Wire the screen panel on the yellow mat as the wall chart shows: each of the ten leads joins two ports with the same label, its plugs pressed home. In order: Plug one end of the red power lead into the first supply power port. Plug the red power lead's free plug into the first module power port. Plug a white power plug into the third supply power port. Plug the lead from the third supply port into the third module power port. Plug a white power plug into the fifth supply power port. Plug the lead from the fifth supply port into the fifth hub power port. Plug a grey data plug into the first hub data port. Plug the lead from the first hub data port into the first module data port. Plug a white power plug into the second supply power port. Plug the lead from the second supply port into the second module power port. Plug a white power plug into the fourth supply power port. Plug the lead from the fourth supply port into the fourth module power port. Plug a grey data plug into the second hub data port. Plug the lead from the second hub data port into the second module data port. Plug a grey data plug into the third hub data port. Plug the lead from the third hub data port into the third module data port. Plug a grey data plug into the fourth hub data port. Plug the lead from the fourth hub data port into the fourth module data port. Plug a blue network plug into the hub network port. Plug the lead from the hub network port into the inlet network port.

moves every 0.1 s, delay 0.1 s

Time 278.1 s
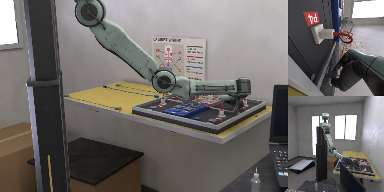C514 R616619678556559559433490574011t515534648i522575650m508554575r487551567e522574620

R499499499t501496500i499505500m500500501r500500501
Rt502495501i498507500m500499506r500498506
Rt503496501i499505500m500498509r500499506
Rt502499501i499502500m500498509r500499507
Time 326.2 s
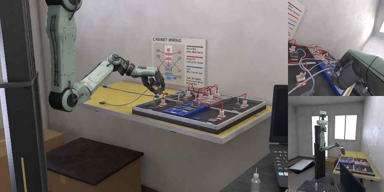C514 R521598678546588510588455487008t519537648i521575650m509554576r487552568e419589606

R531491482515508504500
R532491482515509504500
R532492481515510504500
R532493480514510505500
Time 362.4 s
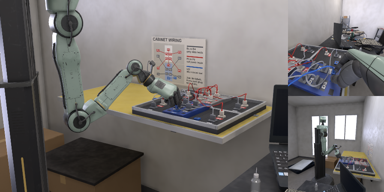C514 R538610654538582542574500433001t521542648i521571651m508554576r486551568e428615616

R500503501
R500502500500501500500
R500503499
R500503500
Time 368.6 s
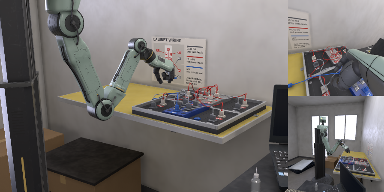C514 R528591700504591541600495503012t519534648i520578650m508552590r487548579e452609636

R497503539497482501500
R496504538497483501500
R496506538497483501500
R497509537497483501500
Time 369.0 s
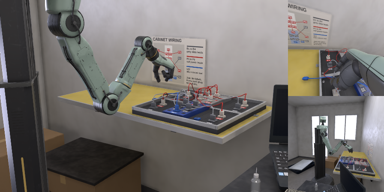C514 R525593717492593535596498529012t519534648i520578650m508552590r487548579e458605643

R497512536498484501500
R497512533498487501500
R497511526499492500500
R498509519
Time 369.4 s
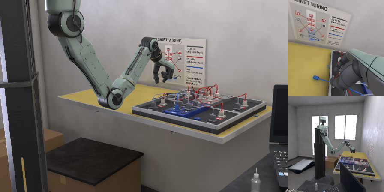C514 R523598732483595527587501550012t519534648i520578650m508552590r487548579e462601650

R499506510501499500500
R500502504
R500501501
hold
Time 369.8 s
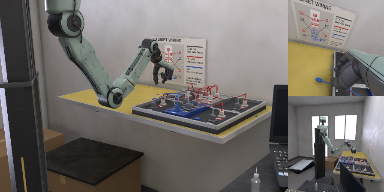C514 R523600736483595528586501552012t519534648i520578650m508552590r487548579e462600652

hold
hold
R500499500
R500494500e500494500
R500487500e500486500
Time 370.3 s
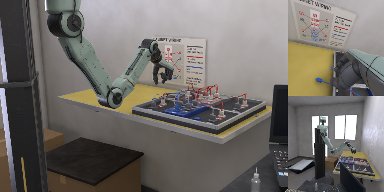C514 R523600736483594528586501552012t519534648i520578650m508552590r487548579e462600652

R500480500e500481500
R500476499e501479502
R500475499e502478502
R500478500e501479501
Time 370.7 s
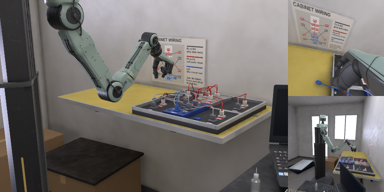C514 R523590736483594528586500552012t519534648i520578650m508552590r487548579e462592652

R500480500e500480500
R500481500e500480500
R500481500e500480500
R500481500e500480500
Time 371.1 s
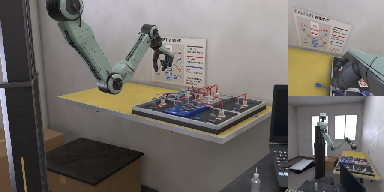C514 R523581736483594528586500552012t519534648i520578650m508552590r487548579e463583653

R500480500e500480500
R500481500e499480500
R500480500e499480500
R500479500e500480500
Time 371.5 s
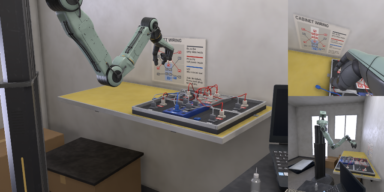C514 R523572736483594528586500552012t519534648i520578650m508552590r487548579e462574653

R500481500e499480500
R500487500e497482498
R500494499e497490498
hold
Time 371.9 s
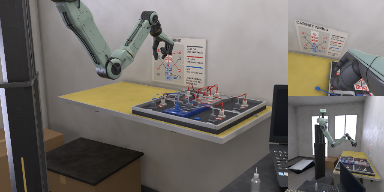C514 R523565736483595528586501552012t519534648i520578650m508552590r487548579e462566652

hold
hold
hold
R500506500
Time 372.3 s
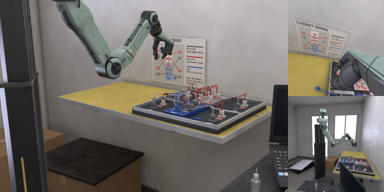C514 R523565736483594528586501552012t519534648i520578650m508552590r487548579e462565652

R500515500
R500526499
R501534498
R501541498
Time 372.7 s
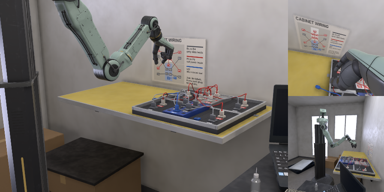C514 R523572736483595528586501552012t519534648i520578650m508552590r487548579e460567650

R501546498
R500548498
R500547499500501499500
R499542501
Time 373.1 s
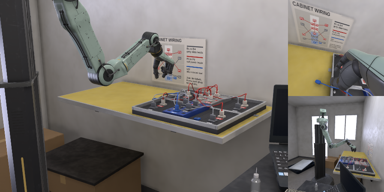C514 R524594735482595527586501552012t519534648i520578650m508552590r487548579e454571643

R498535502
R499525502
R499516501
R499508501
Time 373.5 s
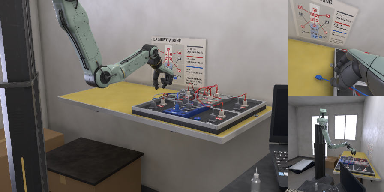C514 R523608736483595527586501551012t519534648i520578650m508552590r487548579e451573641

R500504500
R500501500
hold
hold
hold
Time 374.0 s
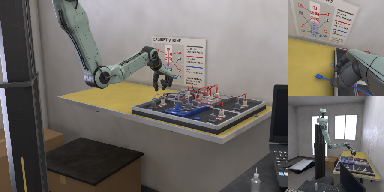C514 R523609736483595528586500551012t519534648i520578650m508552590r487548579e450573640

hold
R497504504
R494509510499500500500
R490516517498501499500
R486521522498502498500
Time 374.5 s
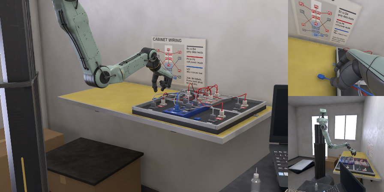C514 R521612739484595527586501551012t519534648i520578650m508552590r487548579e450573641

R486525521498501498500
R489525517498501499500
R494520509
R498514503
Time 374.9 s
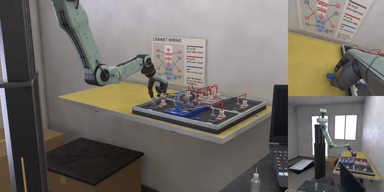C514 R516623747485596524587501549012t519534648i520578650m508552590r487548579e449572646

R500510500
R501506500
R500503499
hold
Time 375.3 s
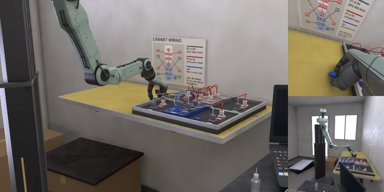C514 R516627748486596524587501549012t519534648i520578650m508552590r487548579e449572646

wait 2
Rt500502500i500497500
Rt500504500i500495500
Ri501495500
Rt500503500i501495500
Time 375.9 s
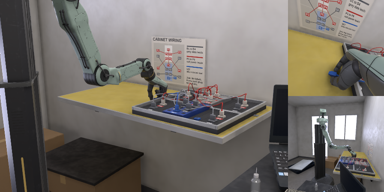C514 R516627747486596524587501549009t519536648i521576650m508552590r486548579e448572646

Rt500503500i501495500
Rt500503500i500495500
Rt500499500i500499500
Rt501505499i501494498m500500499r500500499
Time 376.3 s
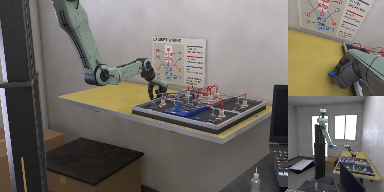C514 R516627747486596524587501549003t519539649i521570651m508552590r486548579e448572646

Rt501512496i502488495m500500496r500500496
Rt502518495i503484494
R500497500t501514496i502488496m500500496r500500496
R500491500t501509498i501492498m500500496r500500497
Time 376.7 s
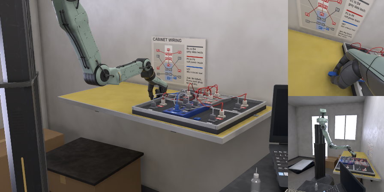C514 R516627747486596524587501549001t519540648i522569650m508552587r486548576e448572646

R500483498t501506498i500494498m500500496r500500497
R500476494500499499500m500500496r500501497
R498472484499497497500t501507498i501492497m500500496r500501497
R496471471499493494500m500500496r500501497
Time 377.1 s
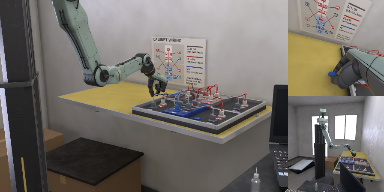C514 R516618745487596524587499550002t519540648i522569650m508552581r486549572e448572645

R494475463499489492500t502510497i502491497m500500496r500501497
R494480462498487490500t502512497i502489497m500501497
R495484463498486489500t502514496i502488496r500501498
R495487464498486489500t502515496i502486495m500501499r500502499
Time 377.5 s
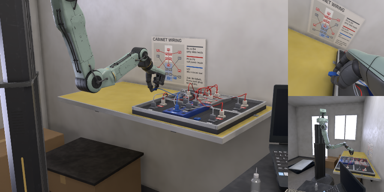C514 R514608729497598521577489563002t519540648i522569650m508553577r486550568e442577634

R495488464498485488500t502516495i502484494
R495488463498485488500t503516495
R496488462498486489500
R497489462498486489500
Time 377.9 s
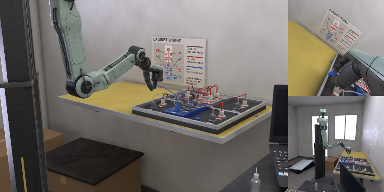C514 R513602713511597519558478579001t519541648i522569650m508554576r486552568e433579622

R499490462498486488500
R501491462498486488500
R502492462498486489500
R504493462498486489500
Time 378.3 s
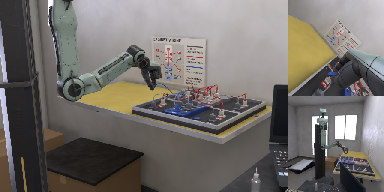C514 R513598698523595521538472588001t519541648i522569650m508554576r486552568e425580614

R506494462498485488500
R508496461497485488500
R511497461497486489500
R512497462498486489500
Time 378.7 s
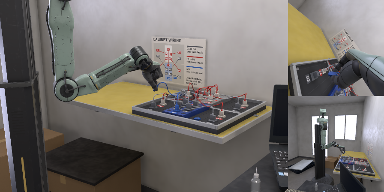C514 R516594680536590525509470595001t519541648i522569650m508554576r486552568e420580612

R514498463498486488500
R516500463498486488500
R517502463497486489500
R519502464497486489500
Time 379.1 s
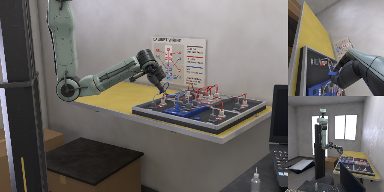C514 R523593664546582533483472594001t519541648i522569650m508554576r486552568e424580614

R521503465498486489500
R522504466498486489500
R524505468497487488500
R526507469497487488500
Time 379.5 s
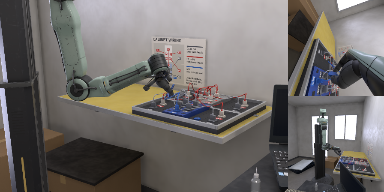C514 R532594649552574542459479589001t519541648i522569650m508554576r486552568e436579612

R529509473498486489500
R532511479498486489500
R535515487497487489500
R536520494497487489500
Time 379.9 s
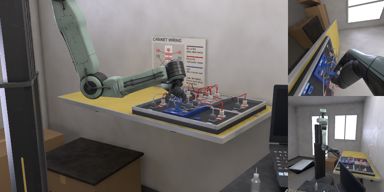C514 R543597639555566551440489579001t519541648i522569650m508554576r486552568e451576607

R534523500498489490500
R528527502498493493500
R519527503498497497500
R510522503499499499500
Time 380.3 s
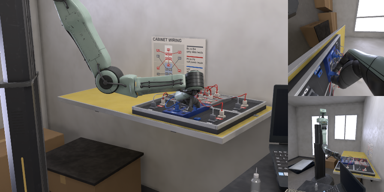C514 R558608639555560559427500568001t519541648i522569650m508554576r486552568e467570605

R503515503
R500508502
Rt503514496i502486495
Rt502508498i501492498
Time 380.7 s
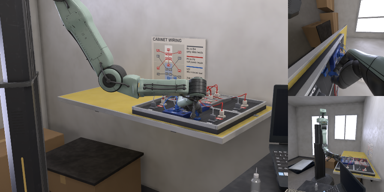C514 R561615640555559559426501567001t519541648i522569650m508554576r486552568e471569605

Rt502506498i501494498
hold
hold
hold
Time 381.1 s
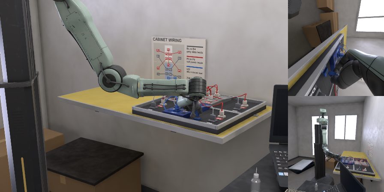C514 R561615640555560559426502567002t520540648i522570650m508554576r486552568e470569605

R501502500500499502500
R501503500500497504500
R501502500500497505500
R501502500500497504500
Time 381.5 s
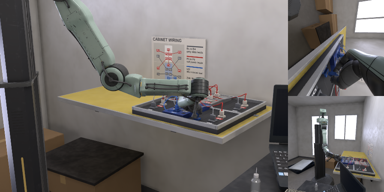C514 R561616640552561560425499566002t520540648i522569650m508554576r486552568e473567604

R501502500500498503500
R500501500
R499502500
R500503500
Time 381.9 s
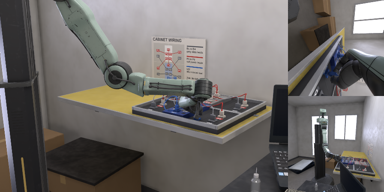C514 R561617640547563561423496564002t520540648i522569650m508554576r486552568e476565604

R501503500501501501500
R501503500
R500503500501501501500t502508498i501491497
R500502500t503510498i502489497
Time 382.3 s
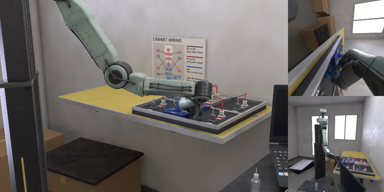C514 R561617640547563562424494564002t519540648i521570650m508554576r486552568e477565604

Rt503512497i502488496
Rt503513496i502486495
Rt503515495i503484494
Rt503516495
hold
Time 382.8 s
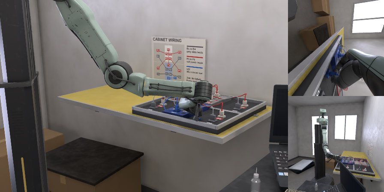C514 R561618640547563562424494565001t519541648i522569650m508554576r486552568e477565604

Ri502484494
Rt504519494i503480492
Rt505532487i506468485m500500501r500499501
Rt506537483i507463481r500499500
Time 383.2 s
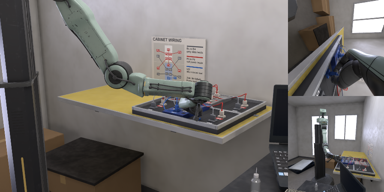C514 R561618640547563562424494565001t519541648i522569650m508554576r486552568e477565604

Rt506537483i507462480
R500502501i508462480m500500499
R501504501501501501500t507537483
R502507500502502503500r500501500
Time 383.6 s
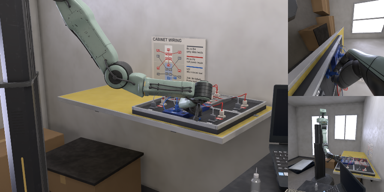C514 R561618640547563562424494565000t519542648i522569650m508554577r486551568e477565604

R502509500502502502500
R502510501
R501509501
hold
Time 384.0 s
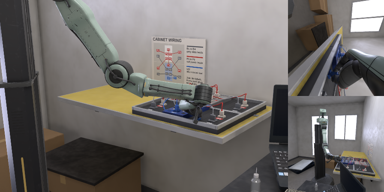C514 R561619640547562563425490566000t517543647i521569650m508554576r486552568e478564603

hold
hold
R501504502498499499500
R500502501497498498500
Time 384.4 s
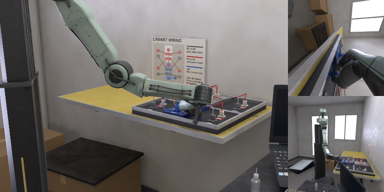C514 R561619640547562563425490566000t517543647i521569650m508554576r486552568e478564603

R500501501497498498500
R500501501498498498500
R500501501
hold
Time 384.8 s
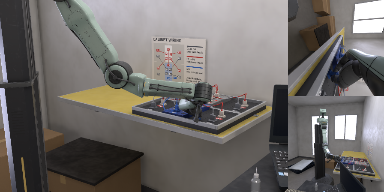C514 R561619640547562562423495564000t519542648i522569650m508554576r486552568e477565604

hold
Rt504520493i504480492
R500500500t499500500i500499500
Rt500499500i499500500
Ri499500500
R500499499t500500499i500500499
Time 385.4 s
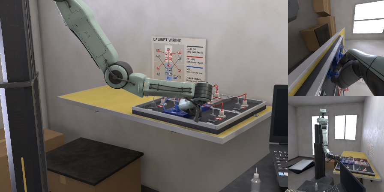C514 R561619640547563562423495564003t519540648i521571651m508554576r486552568e477565604

Ri500501499
Rt500496499i499505499m500500501r500500501
Rt501494501i499507500m500500502r500498505
Rt501495501i499505500m500499509r500499506
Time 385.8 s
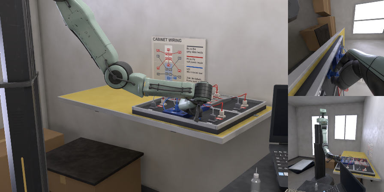C514 R561619640547563562423495564005t519539647i521573650m508554576r486552568e477565603

Rt501498501m500499506r500499506
R499499499t500498500i500502500m500497506r500499506
R496496496t500495500i499505500m500498505r500498505
R493491492t500491500i499508500r500498504
